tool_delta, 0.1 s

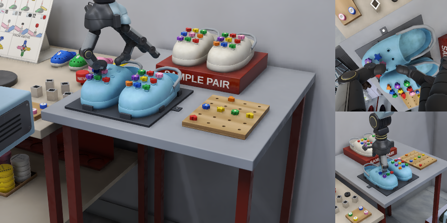R -147 445 1326, 6 100 4, 83 -7 56, 24, tips 0 -25 158, 30 125 157, 0 22 160, -30 124 157. Camera 1386, 1 40 92, 100 -1 0

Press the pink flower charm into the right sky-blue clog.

R500500508500500500499t500500500i500499500m500500500r500500500
